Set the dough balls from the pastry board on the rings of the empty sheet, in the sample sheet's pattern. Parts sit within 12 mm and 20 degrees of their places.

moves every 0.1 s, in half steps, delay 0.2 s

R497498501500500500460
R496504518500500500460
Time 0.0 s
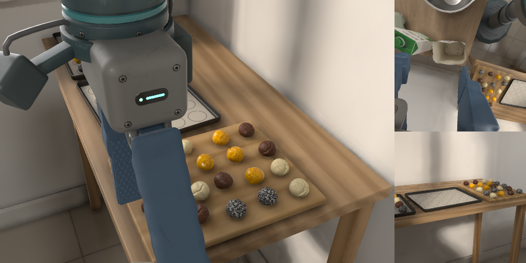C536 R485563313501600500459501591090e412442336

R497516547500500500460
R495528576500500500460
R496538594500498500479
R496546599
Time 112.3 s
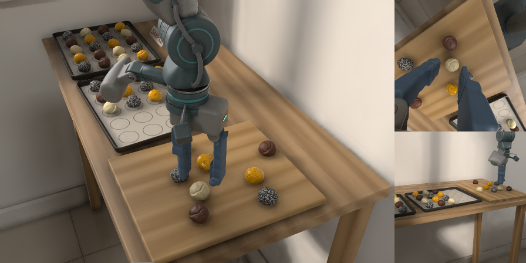C536 R495623388500600500408500538043e448477374

hold
hold
hold
R498496504
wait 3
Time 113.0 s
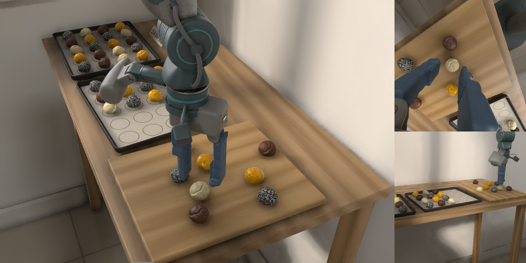C536 R495623388500600500408500538043e448478374

R499520502
R501540503
R501546503
R500532500
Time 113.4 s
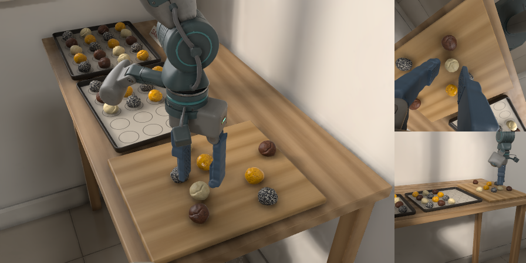C536 R495626388500600500408500538043e448478375

R499518497
R501508498500500500480
R501502498
R500498500
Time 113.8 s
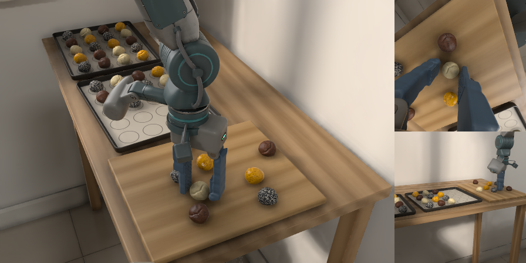C536 R496632388500600500408500538043e451484376

R498498499
hold
hold
hold
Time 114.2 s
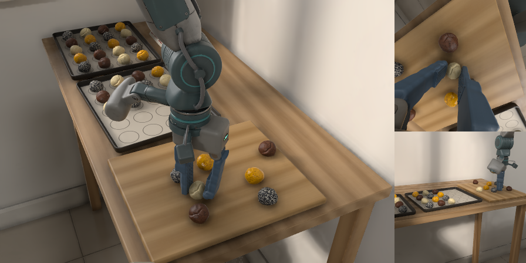C536 R496633388500600500408500538028e452485375

hold
hold
hold
R499470502
R501444507500502500500
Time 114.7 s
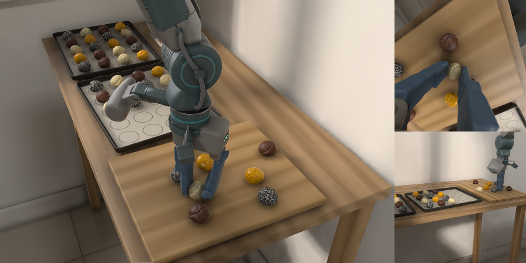C536 R496633388500600500408500538026e452485375

R516428529498512499500
R533438558498522499500
R547456588500526500500
R550474605500528500500
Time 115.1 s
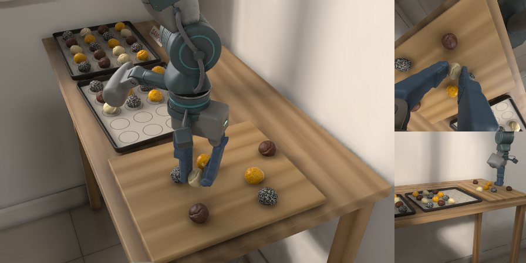C536 R496624390500600500409500541026e448479376

R547488612500528500500
R544494615500528500500
R536498616502528501500
R531498618501528498500
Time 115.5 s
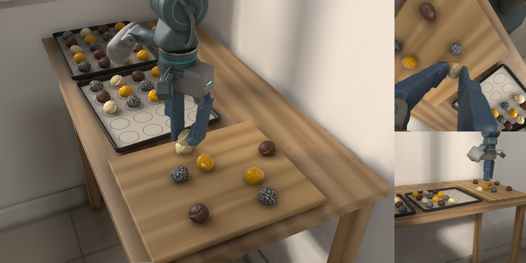C536 R491618411501600499418501558026e441476388

R522498619501530498500
R518500619501528498500
R511506619502528501500
R506514616502528501500
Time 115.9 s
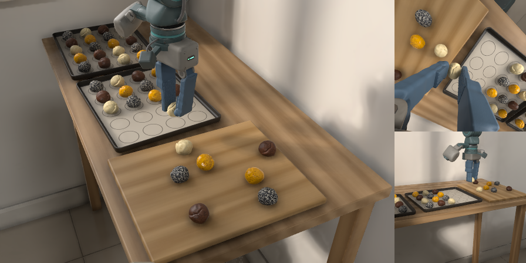C536 R485618435501600499432501573026e436479402

R500524596503526499500
R497532571501520498500
R497528538503512499500
R498518514
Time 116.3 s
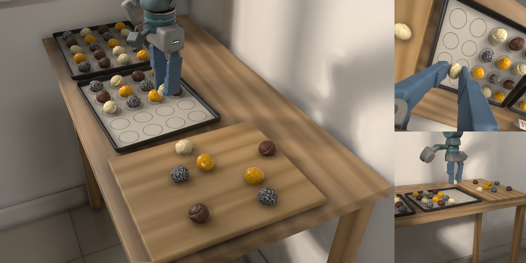C536 R480621458500600499447501585026e432488414

R498506499
hold
hold
hold
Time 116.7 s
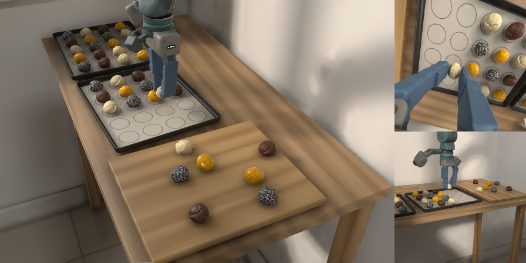C536 R479626463500600500452500588026e431493417

hold
hold
R501496494
hold
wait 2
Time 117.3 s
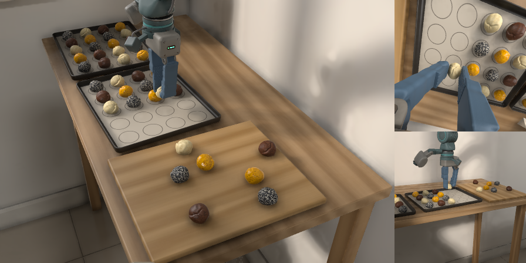C536 R479626463500600500452500588026e432493417

R499504493
R500512489500502500500
R502524490
R502532496
R499534497
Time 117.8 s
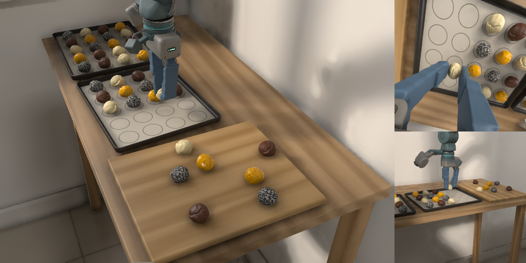C536 R479627462500600500452500588026e432493417

R498526499
R499516497
R499508497500500500512
hold
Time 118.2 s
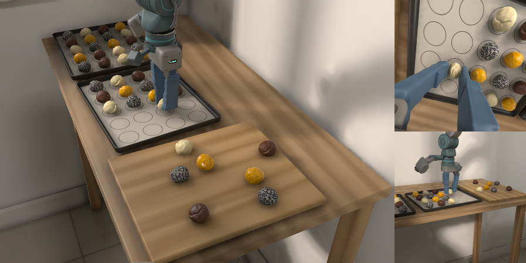C536 R480634462500600500453500588026e434498418

hold
hold
hold
hold
